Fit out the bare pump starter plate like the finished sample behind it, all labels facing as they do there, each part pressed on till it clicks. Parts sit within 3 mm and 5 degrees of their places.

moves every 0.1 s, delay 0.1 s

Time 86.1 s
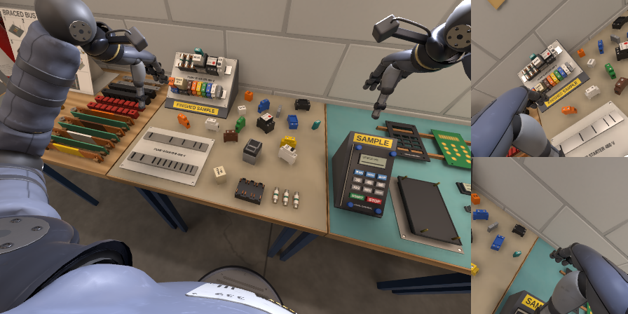C553 R583570344500600500527500596096t515488623i521606624m504606625r487607622l472604602e620562266 L444575359500600500473500404096t515512623i521394624m504394625r487393622l472396602e387577299 E516553

hold
R500498500 L500498500
R500494500e500495500 L500494500e500495500
R500489500e500489500 L500489500e500489499
R500483500e500483499 L500484499e499483499
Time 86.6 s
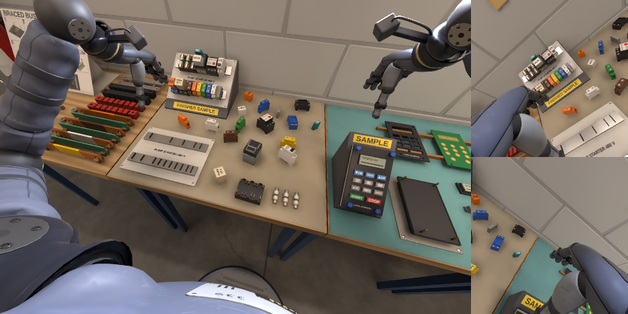C553 R583569344500600500527500596096t515488623i521606624m504606625r487607622l472604602e620563266 L444575359500600500473500404096t515512623i521394624m504394625r487393622l472396602e387578299 E516553

R500479499e500479500 L500479499e500480500
R500474499e500476501 L500474500e501476502
R500472500e499475501 L500472500e501475503
R500475500e500477501 L500475500e501477502
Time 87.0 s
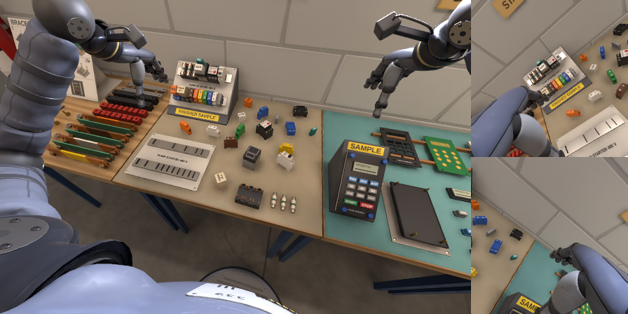C553 R583568344500600500527500596096t515488623i521606624m504606625r487607622l472604602e620563267 L444574359500600500473500404096t515512623i521394624m504394625r487393622l472396602e388578299 E516553

R500479500e500479500 L500478500e500479501
R500481500e500480500 L500481500e500481500
R500482500e500481500 L500482500e500481499
R500480500e500480500 L500480500e500480499
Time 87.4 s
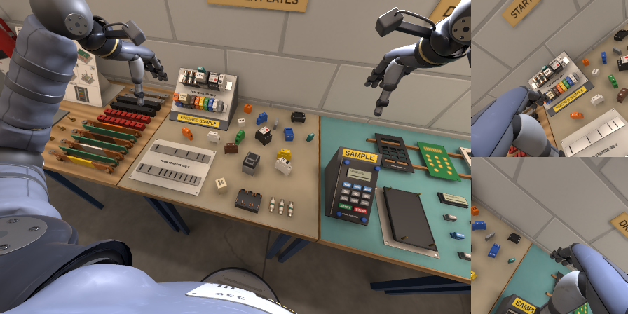C553 R583568344500600500527500596096t515488623i521606624m504606625r487607622l472604602e620562267 L444573359500600500473500404096t515512623i521394624m504394625r487393622l472396602e388577300 E516553

R500478500e500478500 L500478499e500478500
R500479499e500479500 L500479499e500479500
R500480499e500480500 L500480500e500479500
R500481500e500480500 L500481500e500480499
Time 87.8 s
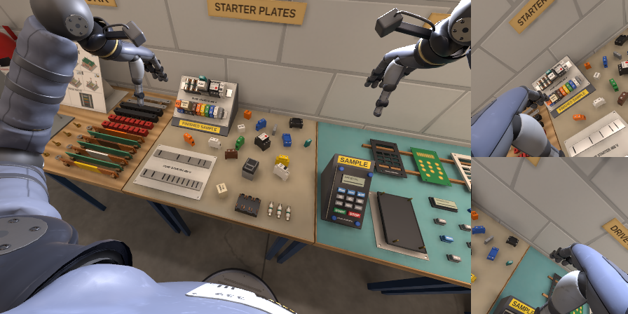C553 R583568344500600500527500596096t515488623i521606624m504606625r487607622l472604602e620562267 L444573359500600500473500404096t515512623i521394624m504394625r487393622l472396602e388577300 E516553

R500478500e500478500 L500478500e500478500
R500478500e500478500 L500478500e500478500
R500478500e500478500 L500478500e500478500
R500478500e500478500 L500478500e500478500
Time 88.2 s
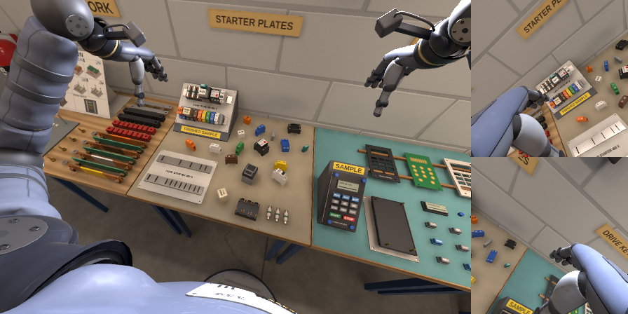C553 R583568344500600500527500596096t515488623i521606624m504606625r487607622l472604602e620562267 L444573359500600500473500404096t515512623i521394624m504394625r487393622l472396602e388578300 E516553

R500478500e500478500 L500478500e500478500
R500479500e500479500 L500479499e500479500
R500481500e500481499 L500481499e499480499
R500485499e501483498 L500485500e499482497
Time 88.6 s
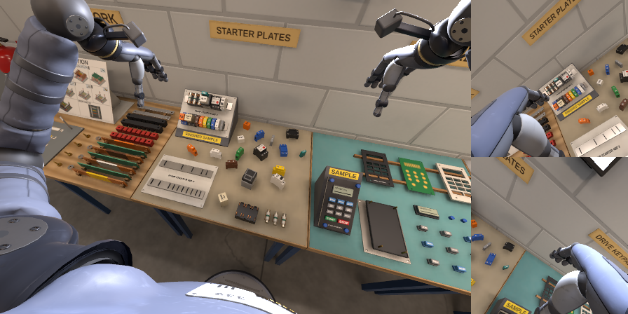C553 R583568344500600500527500596096t515488623i521606624m504606625r487607622l472604602e620562267 L444573359500600500473500404096t515512623i521394624m504394625r487393622l472396602e388577300 E516553

R500490499e501487498 L500490500e499486497
R500495500 L500495500
hold
hold
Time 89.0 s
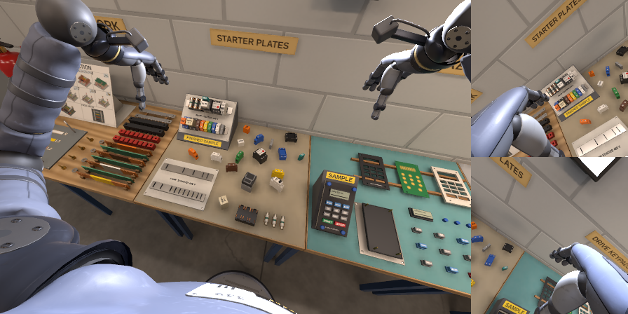C553 R583570344500600500527500596096t515488623i521606624m504606625r487607622l472604602e621562267 L444575359500600500473500404096t515512623i521394624m504394625r487393622l472396602e387577299 E516553

hold
hold
R500499499
B500500504
B500500511
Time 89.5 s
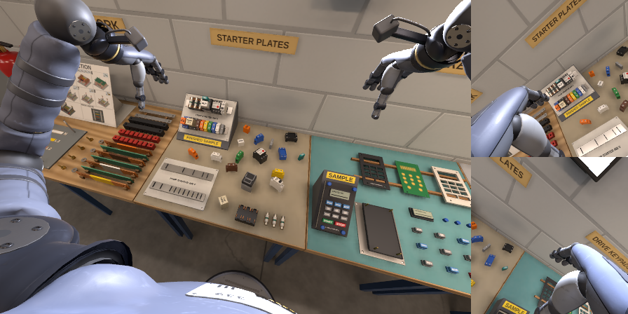C553 R583570344500600500527500596096t515488623i521606624m504606625r487607622l472604602e620562266 L444575359500600500473500404096t515512623i521394624m504394625r487393622l472396602e387577299 E516553

B500500520
B500500529
L498500500 B500500538
R498499500 L498500499 B500500546
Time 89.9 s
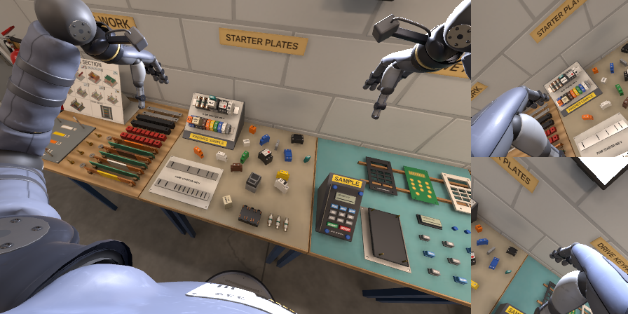C553 R583570344500600500527500596096t515488623i521606624m504606625r487607622l472604602e620562266 L443575359500600500473500404096t515512623i521394624m504394625r487393622l472396602e387577299 E516553

R498499500 B500500552
B500500559
R499500500 L499499500 B500500565
B500500570
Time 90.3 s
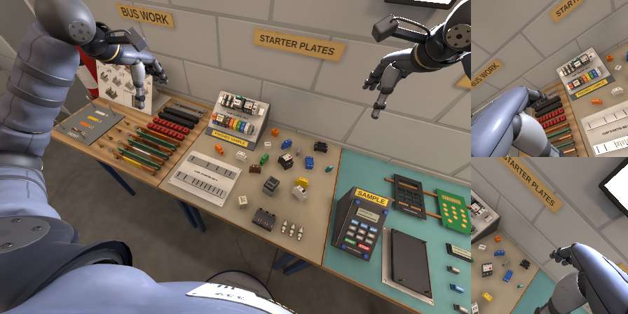C553 R583570344500600500527500596096t515488623i521606624m504606625r487607622l472604602e620562267 L443575359500600500473500404096t515512623i521394624m504394625r487393622l472396602e387577298 E516553

L498500499 B500500574
R499499500 B500500579
R499499500 B500500582
B500500583
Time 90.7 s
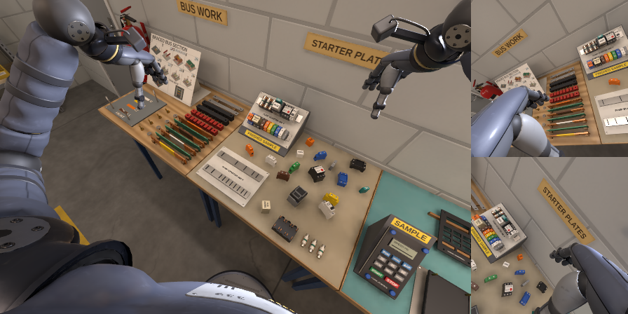C553 R583570345500600500527500596096t515488623i521606624m504606625r487607622l472604602e620562267 L443575359500600500473500404096t515512623i521394624m504394625r487393622l472396602e387577298 E516553

B500500584
B500500585
B500500584
B500500582
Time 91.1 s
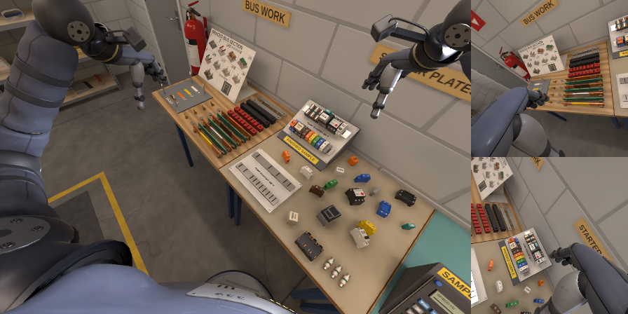C553 R583570345500600500527500596096t515488623i521606624m504606625r487607622l472604602e620562267 L443575359500600500473500404096t515512623i521394624m504394625r487393622l472396602e387577298 E516553

B500500579
B500500576
B500500571
B500500566
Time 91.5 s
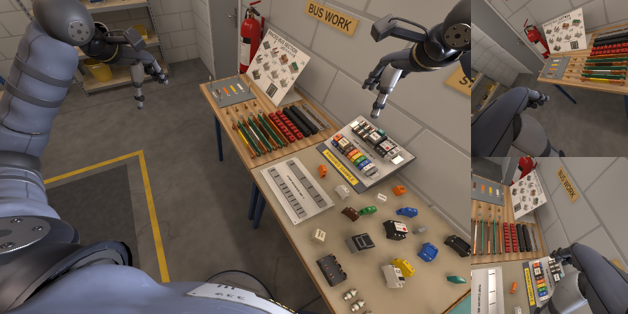C553 R583570345500600500527500596096t515488623i521606624m504606625r487607622l472604602e620562267 L443575359500600500473500404096t515512623i521394624m504394625r487393622l472396602e387577298 E516553

R501500499 L501499500 B500500559
B500500553
B500500546
R501500499 B500500538
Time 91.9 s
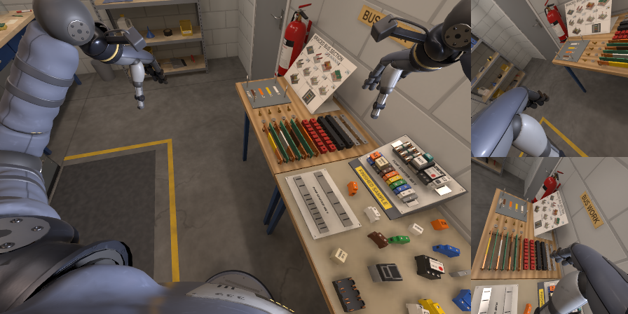C553 R583570345500600500527500596096t515488623i521606624m504606625r487607622l472604602e620562267 L443575359500600500473500404096t515512623i521394624m504394625r487393622l472396602e387577298 E516553

B500500530
R502500499 L502500500 B500500521
B500500513
R502500499 L503499500 B502500504
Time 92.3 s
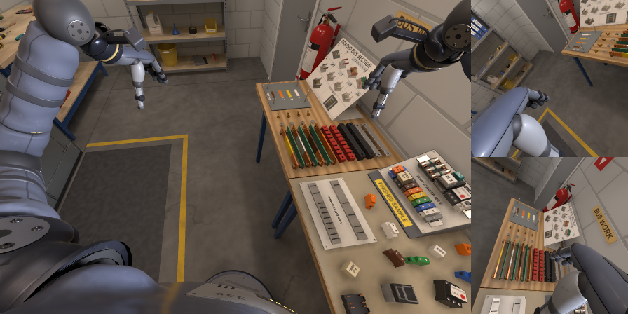C553 R583570344500600500527500596096t515488623i521606624m504606625r487607622l472604602e621562267 L443575359500600500473500404096t515512623i521394624m504394625r487393622l472396602e387577298 E516553

L502499500 B510500500
B523500499
B537500500
B548500500
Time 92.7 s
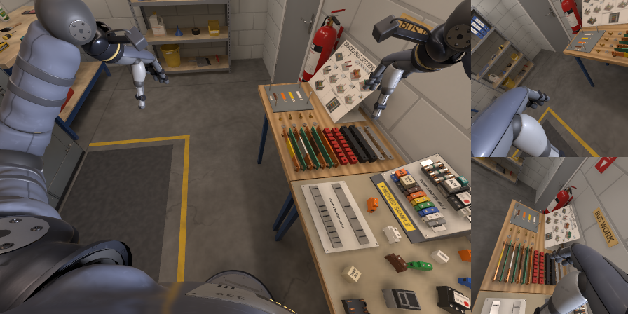C553 R583569345500600501527499596096t515488623i521606624m504606625r487607622l472604602e621562269 L444574360500600501473501404096t515512623i521394624m504394625r487393622l472396602e388577301 E516553

B555500500
B558500500
B556500500
B550500500
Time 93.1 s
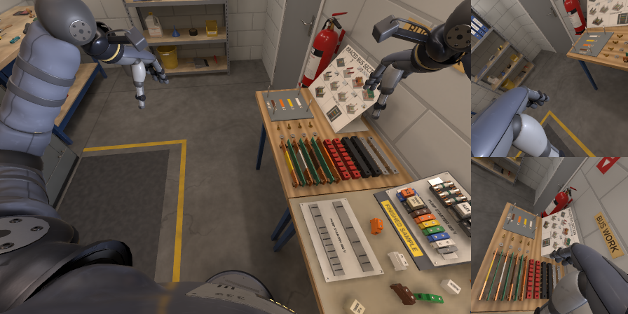C553 R583570344500600500527500596096t515488623i521606624m504606625r487607622l472604602e620562265 L444575359500600500473500404096t515512623i521394624m504394625r487393622l472396602e387577298 E516553

B539500501
B526500501
B512500500
B503500492
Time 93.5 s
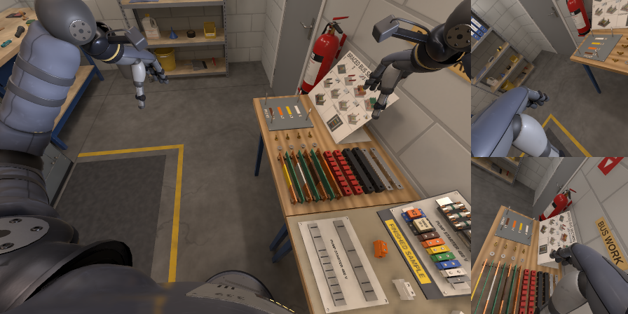C553 R583570344500600499527501596096t515488623i521606624m504606625r487607622l472604602e620562265 L444575359500600499473499404096t515512623i521394624m504394625r487393622l472396602e387577297 E516553

B499500479
R501498495 L501498496 B499500462
B500500448
R505502502 L505501503 B500500437
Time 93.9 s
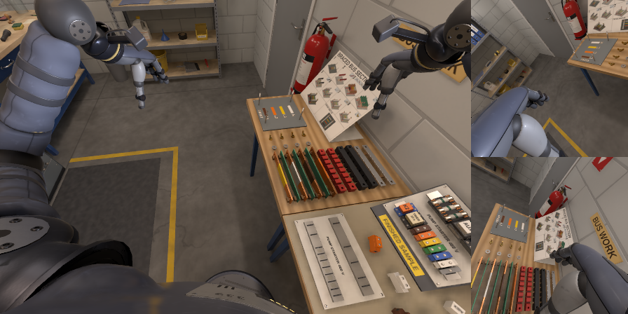C553 R583569344500600500527500596096t515488623i521606624m504606625r487607622l472604602e622562267 L444575360500600500473500404096t515512623i521394624m504394625r487393622l472396602e389577300 E516553

R504502502 B500500430
B500500428
L500498497 B500500431
R499498497 B500500437
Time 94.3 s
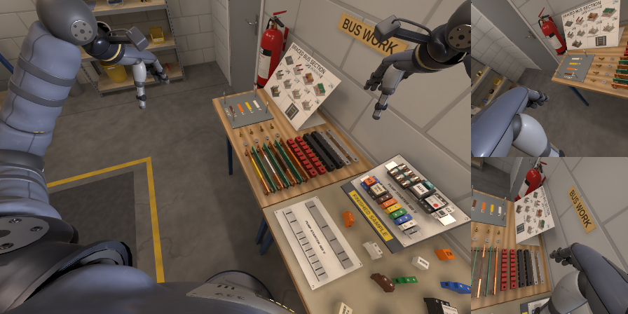C553 R584570344500600500527500596096t515488623i521606624m504606625r487607622l472604602e620562265 L444575359500600500473500404096t515512623i521394624m504394625r487393622l472396602e387577298 E516553

L499500499 B500500447
B500500460
R498500502 L498501501 B500500476
R497500501 L497500500 B500500490
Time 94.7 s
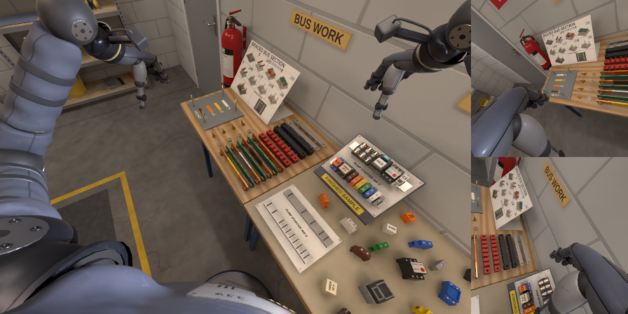C553 R584570344500600500527500596096t515488623i521606624m504606625r487607622l472604602e620562266 L444575360500600500473500404096t515512623i521394624m504394625r487393622l472396602e387577299 E516553

R496499500 L496500499
L497500499
hold
hold
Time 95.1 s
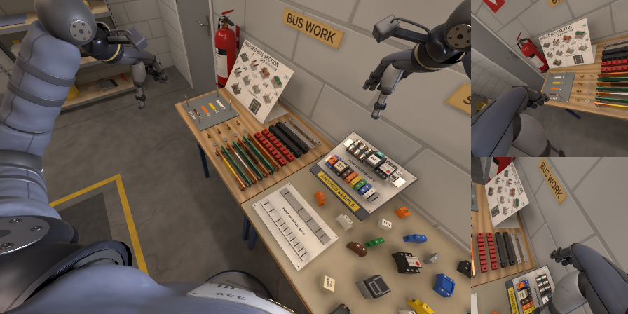C553 R583570344500600500527500596096t515488623i521606624m504606625r487607622l472604602e621562266 L444575359500600500473500404096t515512623i521394624m504394625r487393622l472396602e388577299 E516553

hold
E496500
E479502
E450504
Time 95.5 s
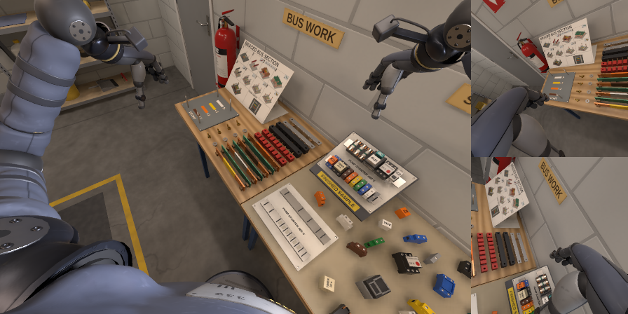C553 R583570344500600500527500596096t515488623i521606624m504606625r487607622l472604602e620562267 L443575359500600500473500404096t515512623i521394624m504394625r487393622l472396602e387577298 E516553

E416506
E385508
E365510
E357511
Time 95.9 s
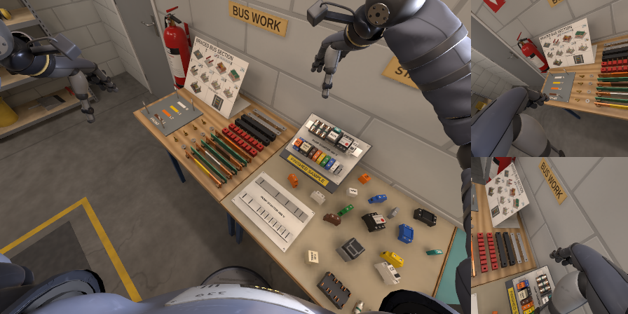C554 R546569364500600500499500600096t515488623i521606624m504606625r487607622l472604602e605562300 L408574338500600500501500400096t515512623i521394624m504394625r487393622l472396602e372577264 E499554

E363511
E383509
E414506
hold
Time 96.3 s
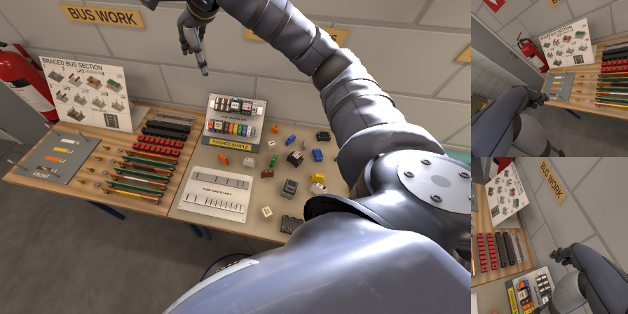C557 R464568368500600500444500583096t515488623i521606624m504606625r487607622l472604602e548561346 L363573271500600500556500417096t515512623i521394624m504394625r487393622l472396602e373576189 E466557

hold
hold
hold
hold
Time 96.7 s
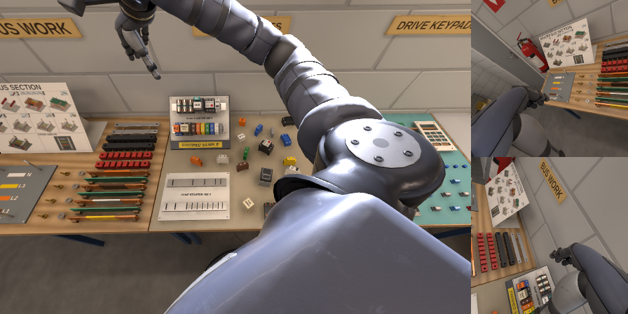C557 R441568360500600500431500572096t515488623i521606624m504606625r487607622l472604602e527560353 L358573247500600500569500428096t515512623i521394624m504394625r487393622l472396602e382575168 E456557

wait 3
Ri499500500m500490500r500497501
Ri497500500m500466493r500476499l501488505
Ri495500500m501445471r501442481l505457504
Ri495500500m502451457r502440455l507437481
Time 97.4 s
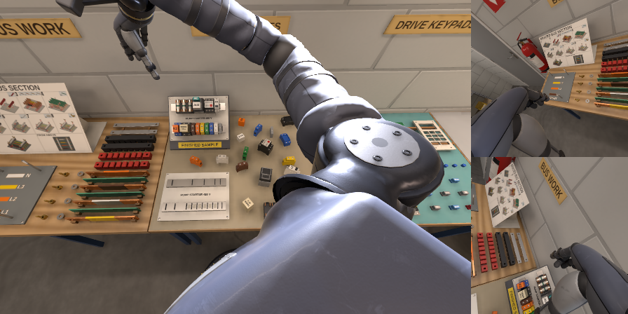C557 R441568360500600500430500572091t515488623i519606624m504583622r487591622l473597606e527560353 L358573247500600500570500428096t515512623i521394624m504394625r487393622l472396602e382575168 E456557

Rm502473461r502462451l505450456
Rm501492479r501489467l503478458
Rm501498493r501499488
Rm500500495l500501491
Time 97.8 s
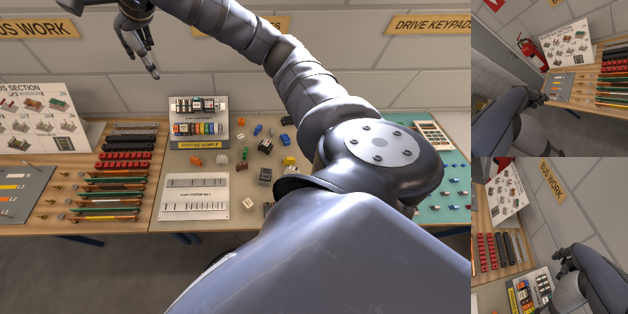C557 R441568360500600500430500572072t515488623i515605624m506544579r489540571l479538566e527560353 L358573247500600500570500428096t515512623i521394624m504394625r487393622l472396602e382575168 E456557

Rm500500496r501500498
Rr500500498l500501497
Rr500501496
hold
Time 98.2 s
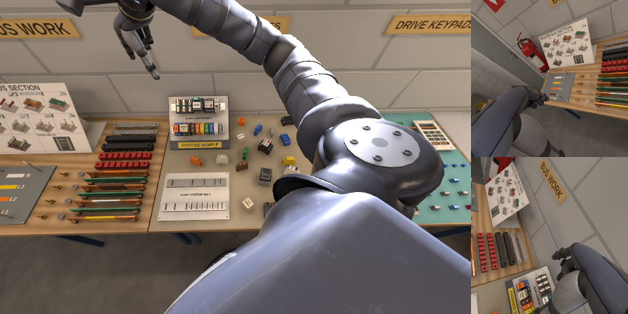C557 R441568360500600500430500572072t515488623i515605624m506544574r490540569l478539560e527560353 L358573247500600500570500428096t515512623i521394624m504394625r487393622l472396602e382575168 E456557

Rr500500498
R499501498499499501500
R498504495497498502500
R496507491494497503500
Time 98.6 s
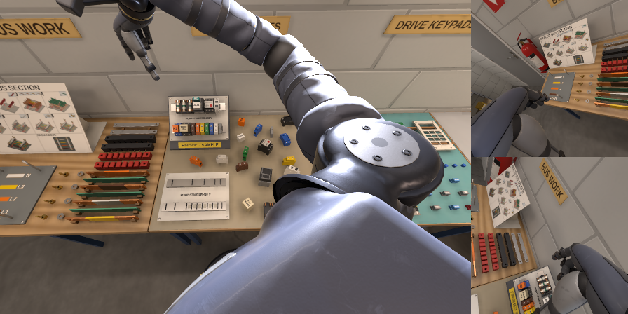C557 R441568359499600499430500571072t515488623i515605624m506544574r490540566l479540560e527561353 L358573247500600500570500428096t515512623i521394624m504394625r487393622l472396602e382575168 E456557

R495509487492495504500
R494510482490494505500
R493511478487493507500e506512498
R492510474484493508500e509513498
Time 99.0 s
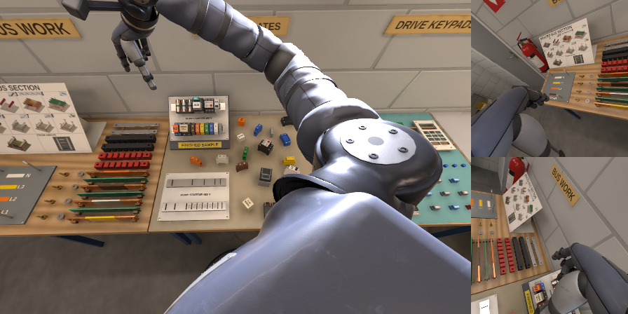C557 R438572352493599486425504566072t515488623i515605624m506544574r490540566l479540560e528565353 L358573247500600500570500428096t515512623i521394624m504394625r487393622l472396602e382575168 E456557

R493509470482492510500e510515497
R494506467479492511500e511518496
R495503465476492512500e513520495
R496498463474493514500e514521494
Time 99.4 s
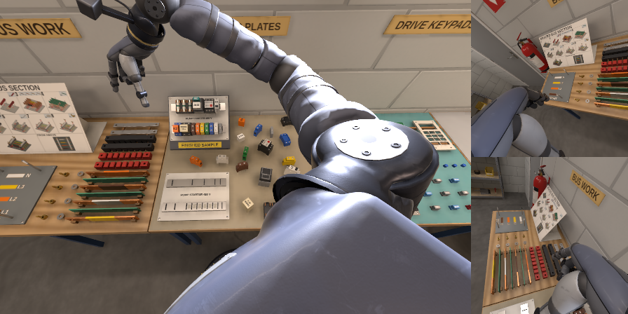C557 R435575338483589458417509554072t515488623i515605624m506544574r490540566l479540560e532571351 L358573247500600500570500428096t515512623i521394624m504394625r487393622l472396602e382576168 E456557

R499492463471495515500e517521493
R502486465468496515500e518522491
R505479469466497516500e519523489
R508473476463499516500e521523488
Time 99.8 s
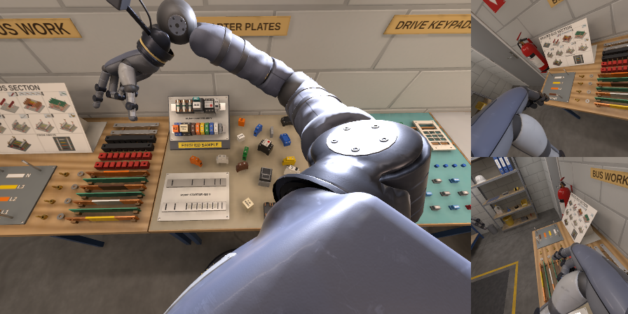C557 R434570322471558424411512543072t515488623i515605624m506544574r490540566l479540560e539580348 L358573247500600500570500428096t515512623i521394624m504394625r487393622l472396602e382576168 E456557

R511468485461501515500e523522487
R513465495458503514500e524521486
R515463506457506514500e525520484
R518465519455508512500e527519483
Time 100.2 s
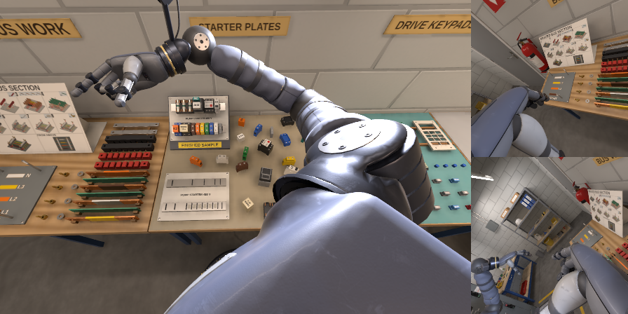C557 R438554316461499408409515538072t515488623i515605624m506544574r490540566l479540560e548589343 L358573247500600500570500428096t515512623i521394624m504394625r487393622l472396602e382575168 E456557

R520469531453510511500e528517482
R522477542452511508500e529514481
R523488551451513506500e529511480
R524500558451514504500e529510479
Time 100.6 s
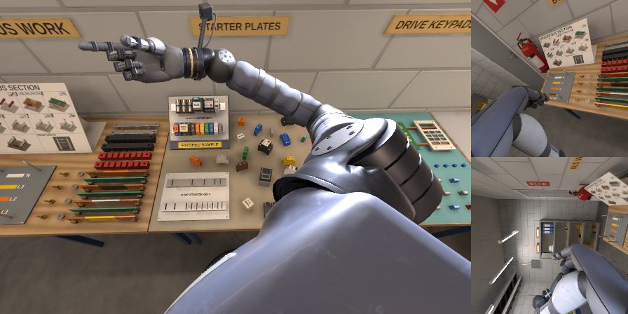C557 R446539332453438437412529537072t515488623i515605624m506544574r490540566l479540560e560595336 L358573247500600500570500428096t515512623i521394624m504394625r487393622l472396602e382576168 E456557

R525515561451515501500e529508479
R527529560450515498500
R528543556450515495500
R529555548451515493500e528498480
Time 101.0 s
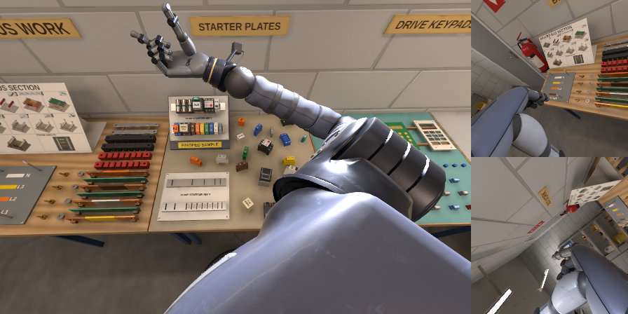C557 R457546360445416504420554526072t515488623i515605624m506544574r490540566l479540560e573597327 L358573247500600500570500428096t515512623i521394624m504394625r487393622l472396602e382575168 E456557

R531565537453515490500e526497480
R532574524454514487500e526495481
R534578510454513485500e525492483
R535578497455511484500e523490484
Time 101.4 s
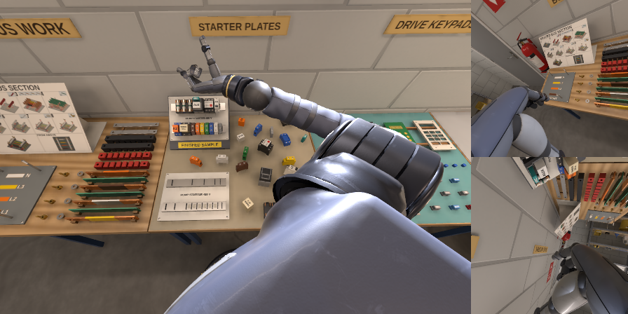C557 R470576376442451565433574497072t515488623i515605624m506544574r490540566l479540560e585595319 L358573247500600500570500428096t515512623i521394624m504394625r487393622l472396602e382575168 E456557

R537576483457510483500e521488486
R539572471459508481500e520486487
R540565460461506480500e518485489
R540556452463504480500e516484491
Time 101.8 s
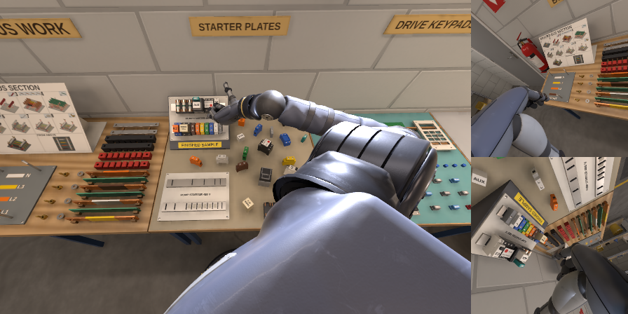C557 R487611368447514584451576457072t515488623i515605624m506544574r490540566l479540560e595590313 L358573247500600500570500428096t515512623i521394624m504394625r487393622l472396602e382576168 E456557

R541546446465503480500e514484493
R541536443467501480500e513484494
R540527442469499480500e511485496
R539518443471498481500e509485497
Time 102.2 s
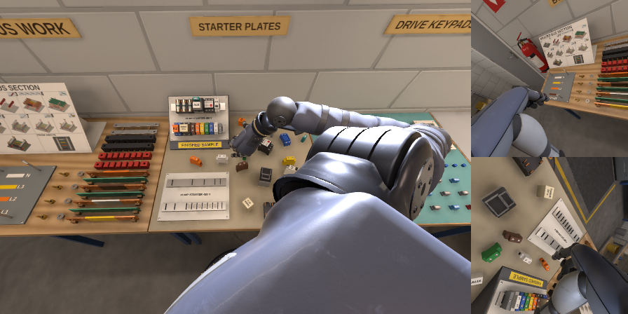C557 R505631344461565565469557424072t515488623i515605624m506544574r490540566l479540560e602584309 L358573247500600500570500428096t515512623i521394624m504394625r487393622l472396602e382575168 E456557

R537510446473498482500
R534503449476497483500
R532498454478496485500
R529495460481496487500
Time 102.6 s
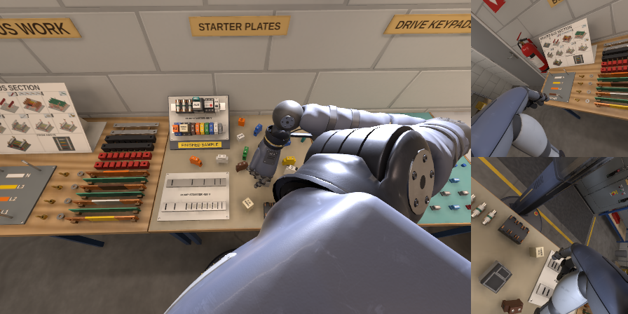C557 R521635320480592534484531406072t515488623i515605624m506544574r490540566l479540560e605577307 L358573247500600500570500428096t515512623i521394624m504394625r487393622l472396602e382575168 E456557

R525493466483496488500
R522492471485496490500e502489503
R518491476488496492500
R514492482490497494500
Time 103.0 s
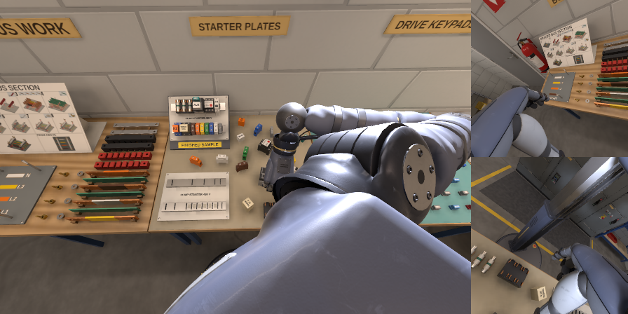C557 R532632305494599510494509401072t515488623i515605624m506544574r490540566l479540560e607573306 L358573247500600500570500428096t515512623i521394624m504394625r487393622l472396602e382575168 E456557

R510493487493498495500
R507496492495499496500
R504498496
hold
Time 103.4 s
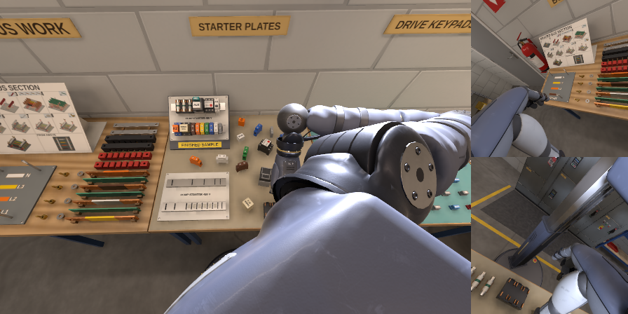C557 R536630299500600500497500400072t515488623i515605624m506544574r490540566l479540560e608572306 L358573247500600500570500428096t515512623i521394624m504394625r487393622l472396602e382575168 E456557

hold
hold
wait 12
R500507500t500507502i500487502e499505498
R500516500t500512502i500483502e498511496
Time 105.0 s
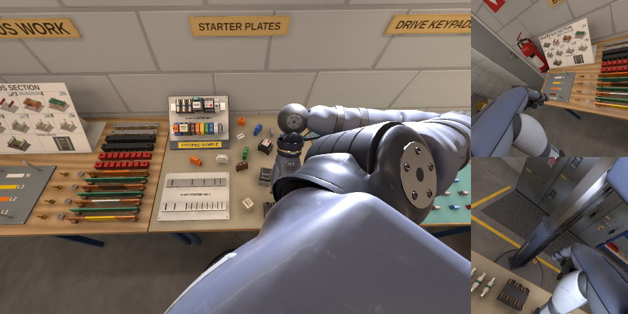C557 R536630299500600500497500400072t515488623i515605624m506544574r490540566l479540560e608572306 L358573247500600500570500428096t515512623i521394624m504394625r487393622l472396602e382575168 E456557

R500529500500499500500t500511501e496512499
R500540500t500511500i500496500e494511503
R500546500t500502500i500497500e493513503
R500546500t500518501i501479499m500500498r500500498l500500498
